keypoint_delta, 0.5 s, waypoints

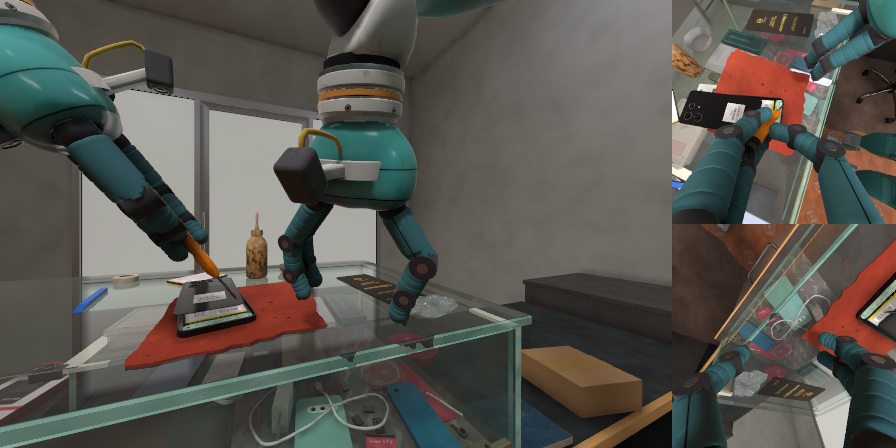R 14 65 214, -2 94 33, -90 -16 40, 75, tips 0 -46 146, 12 46 147, -12 45 146. L -141 10 201, 42 79 44, 61 11 -79, 0, tips 0 -7 136, 12 -22 155, -12 -15 156. Base. Head -22 0. Camera 113, 0 0 100, 100 0 0

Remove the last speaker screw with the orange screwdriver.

R483504487492494532491493504t500500500i500499499m500500500 L537462540419544442421544443t500499499i500504500m500502500 B500500500
